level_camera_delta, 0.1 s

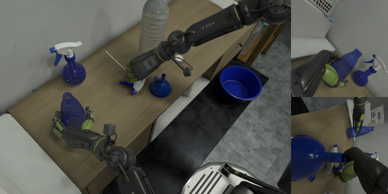R 23 739 579, -42 82 38, -66 1 -75, 21, tips 15 22 124, 16 73 125, 7 44 74, -10 40 66, -21 39 59. L -159 682 374, -27 27 92, 96 1 28, 75, tips 15 -3 124, 21 -92 126, 4 -93 125, -12 -93 122, -27 -95 107. Camera 762, 8 83 55, 100 -9 0

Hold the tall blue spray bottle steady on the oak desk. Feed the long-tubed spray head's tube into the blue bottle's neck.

R500500500500500500503t499497501i499502501m500500501r500500501l500500500 L500500500500500500492t500495500i500502500m500503500r500503500l500504501
